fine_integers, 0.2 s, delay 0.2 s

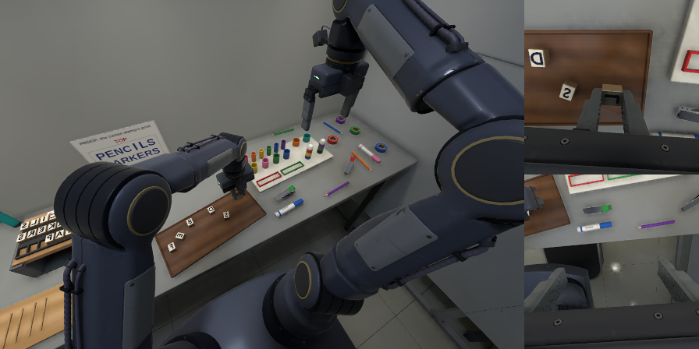R 336 -365 377, 0 0 -100, 0 -100 0, 110. L 430 -145 77, 0 -1 -100, 8 -100 1, 23. Base. Camera 41 -38 648, 58 -30 -76, -46 -89 0
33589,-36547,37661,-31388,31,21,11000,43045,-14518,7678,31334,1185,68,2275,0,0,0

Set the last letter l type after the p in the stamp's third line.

33603,-36512,37667,-31402,31,4,11000,44721,-3665,11186,31381,-2184,-5,0,-8,14,0
